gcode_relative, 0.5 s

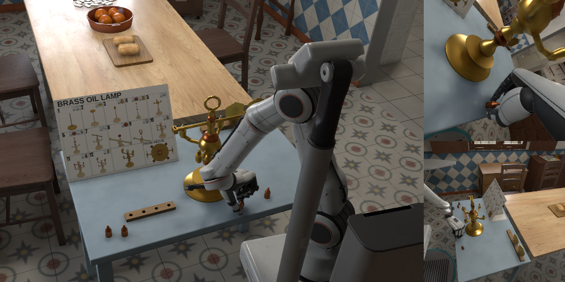R 406 104 774, -15 -31 -94, 88 -48 2, 6, tips 22 47 176, 23 85 178, 9 62 104, -14 57 92, -30 56 83. Camera -686 578 1975, 75 -24 -62, -27 -96 5

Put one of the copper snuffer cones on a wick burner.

G91 G1 X-2.8 Y5.7 Z30.4 A0.4 B-0.1 C-1.0 S0.0
M100 (thumb) 0.1 2.6 -0.4
M100 (index) -0.2 -2.7 -1.1
M100 (middle) 0.1 0.8 -5.8
M100 (ring) 0.3 1.0 -5.7
M100 (little) -0.4 2.0 -4.6
